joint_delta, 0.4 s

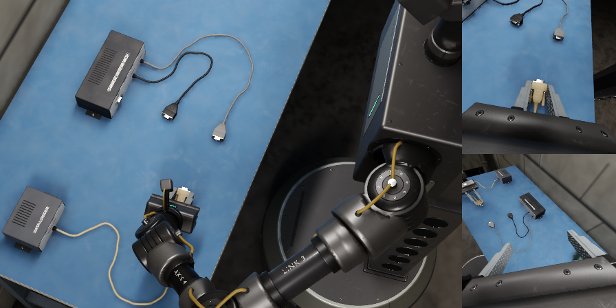R joints -14 126 9 144 -18 -12 -82, 452 -292 342, 61 40 -68, 74 -60 31, 110. L joints 70 51 -101 94 -36 21 -140, 481 218 27, -4 -70 -71, -100 5 0, 30. Torso joints 810. Base. Camera 295 760 1714, 6 -37 -93, -97 -24 4

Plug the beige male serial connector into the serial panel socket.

R500500500499500500500500 L500522542577519404622470 B500500500
